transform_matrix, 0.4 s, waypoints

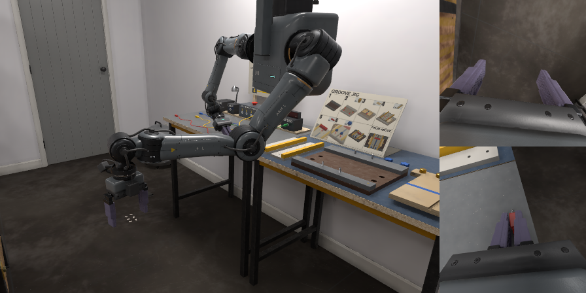R 56 -472 21, -21 77 -60, 96 27 0, 12. L 618 232 42, 0 -1 -100, -86 -51 0, 94. Base. Camera 609 1082 527, -29 -90 -32, -95 30 0
right matrix: -0.163 0.963 -0.214 0.056 0.580 0.269 0.769 -0.472 0.798 0.001 -0.602 0.021; gripper: 0.012
left matrix: 0.506 -0.862 0.003 0.618 -0.862 -0.506 -0.007 0.232 0.008 0.001 -1.000 0.042; gripper: 0.094
base: 0.000 0.000 0.000

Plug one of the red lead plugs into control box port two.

right matrix: -0.320 0.830 -0.457 -0.039 0.543 0.556 0.630 -0.353 0.777 -0.046 -0.628 0.069; gripper: 0.000
